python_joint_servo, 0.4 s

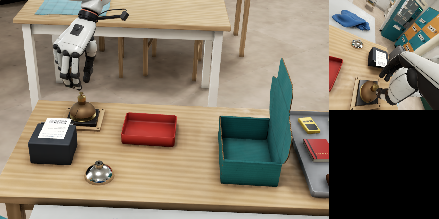R joints -32 22 78 -77 143 88, 514 182 152, -1 -1 -100, -40 -91 1, 34, tips 21 39 176, 33 94 178, 9 94 178, -14 57 93, -31 55 85. Torso joints 369. Base. Camera 864 -1222 887, -5 86 -51, 100 7 3
arm.servo_j([-0.567, 0.391, 1.368, -1.350, 2.503, 1.531])
arm.gripper.move(0.034)
arm.move_thumb(0.021, 0.039, 0.176)
arm.move_index(0.033, 0.094, 0.178)
arm.move_middle(0.009, 0.094, 0.178)
arm.move_ring(-0.014, 0.057, 0.093)
arm.move_little(-0.031, 0.055, 0.085)
torso.move(0.369)
base.move(0.000, 0.000, 0.000)

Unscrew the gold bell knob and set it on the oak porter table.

arm.servo_j([-0.474, 0.502, 1.257, -1.312, 2.736, 1.737])
arm.move_thumb(0.021, 0.039, 0.177)
arm.move_ring(-0.014, 0.057, 0.094)
arm.move_little(-0.030, 0.055, 0.085)
